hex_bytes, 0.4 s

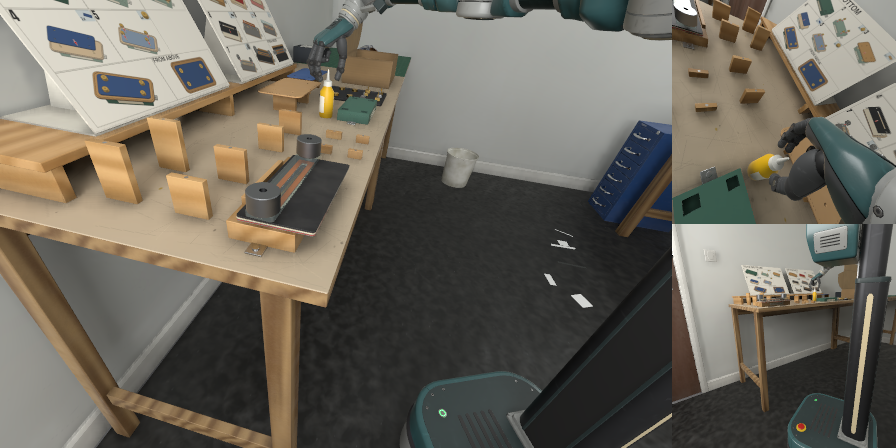R -7 163 949, 1 100 0, -90 1 -44, 40, tips 15 20 124, 24 75 125, 6 76 125, -10 40 65, -21 39 59. Base. Camera 1075, 5 57 82, 100 -8 0

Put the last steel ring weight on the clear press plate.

8047FC87B8008008008BD8068127FF8007EB8008007EC8008008008007FD80480D800800800
